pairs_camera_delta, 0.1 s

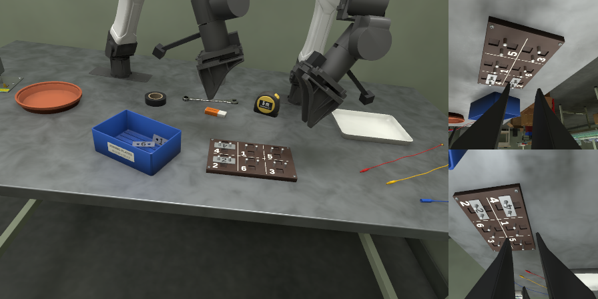R -33 -131 700, 26 86 44, 3 -46 89, 28. L 187 -64 668, -60 74 30, 16 47 -87, 28. Camera 1228, 11 -81 -58

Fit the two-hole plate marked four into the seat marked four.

done
